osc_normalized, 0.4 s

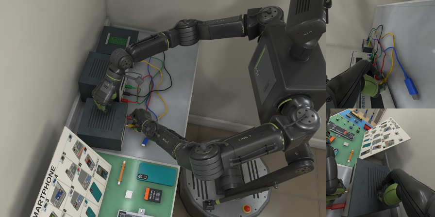R 646 -25 118, 4 4 -100, 61 79 5, 0, tips 12 39 122, 17 50 123, 7 45 63, -10 43 56, -22 42 51. L 539 4 43, 58 -13 -81, 18 98 -3, 1, tips 17 -35 124, 17 -56 125, 7 -45 63, -10 -43 56, -22 -42 51. Base. Camera 563 750 1345, -10 -53 -84, -100 5 8

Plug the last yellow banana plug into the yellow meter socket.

[0.000, 0.000, 0.000, 0.000, 0.000, 0.000, 1.00, 0.000, 0.000, 0.000, 0.000, 0.000, 0.000, 0.000, 0.000, 0.000, 0.000, 0.000, 0.000, 0.000, 0.000, 0.000, 0.000, 0.000, 0.000, 0.000, 0.000, 0.000, 0.99, -0.004, 0.006, 0.006, -0.004, -0.006, 0.007, 0.000, 0.000, 0.000, 0.000, 0.000, 0.000, 0.000, 0.000, 0.000, 0.000, 0.000, 0.000]
